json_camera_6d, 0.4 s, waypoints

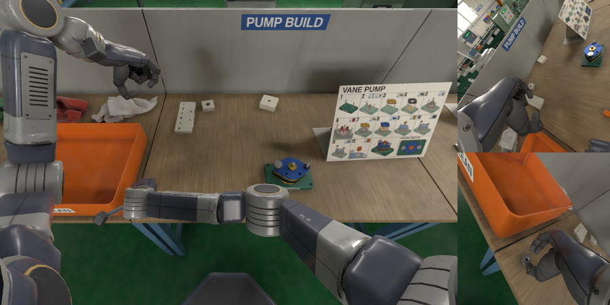R -285 171 709, 0 60 80, -50 -69 52, 27, tips 16 29 123, 23 71 125, 6 72 124, -10 40 65, -22 39 59. L -217 -153 520, 0 60 80, -64 62 -45, 17, tips 17 -24 107, 17 -70 108, 6 -44 75, -10 -40 66, -21 -39 59. Base. Head 0 53. Camera 707, 0 -60 -80
{"right": {"position": [-0.285, 0.171, 0.709], "rotation": [-0.866, 0.400, -0.300, -0.500, -0.692, 0.521], "gripper": 0.027, "thumb": [0.016, 0.029, 0.123], "index": [0.023, 0.071, 0.125], "middle": [0.006, 0.072, 0.124], "ring": [-0.010, 0.040, 0.065], "little": [-0.022, 0.039, 0.059]}, "left": {"position": [-0.217, -0.153, 0.520], "rotation": [0.766, 0.514, -0.385, -0.643, 0.617, -0.454], "gripper": 0.017, "thumb": [0.017, -0.024, 0.107], "index": [0.017, -0.070, 0.108], "middle": [0.006, -0.044, 0.075], "ring": [-0.010, -0.040, 0.066], "little": [-0.021, -0.039, 0.059]}, "base": [0.000, 0.000, 0.000], "head": [-0.001, 0.926]}

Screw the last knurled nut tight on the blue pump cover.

{"right": {"position": [-0.285, 0.183, 0.725], "rotation": [-0.868, 0.397, -0.299, -0.497, -0.699, 0.514], "gripper": 0.042, "thumb": [0.015, 0.017, 0.125], "index": [0.024, 0.075, 0.125], "middle": [0.006, 0.074, 0.126], "ring": [-0.010, 0.040, 0.066], "little": [-0.021, 0.040, 0.058]}, "left": {"position": [-0.217, -0.154, 0.520], "rotation": [0.760, 0.525, -0.383, -0.650, 0.615, -0.447], "gripper": 0.017, "thumb": [0.017, -0.024, 0.107], "index": [0.017, -0.070, 0.108], "middle": [0.006, -0.044, 0.075], "ring": [-0.010, -0.040, 0.065], "little": [-0.021, -0.039, 0.059]}, "base": [0.000, 0.000, 0.000], "head": [0.006, 0.924]}
